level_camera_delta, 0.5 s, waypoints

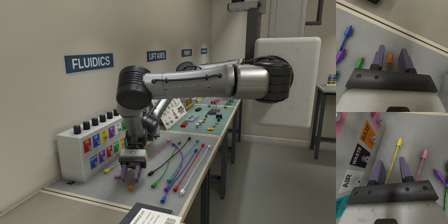R -99 440 1231, -2 58 82, 100 0 3, 36. L -144 445 804, -9 58 -81, -99 0 11, 36. Base. Camera 494, -1 25 97, 100 2 0

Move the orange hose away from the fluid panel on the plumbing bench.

R500500500 L500526501500500500492 B500500500
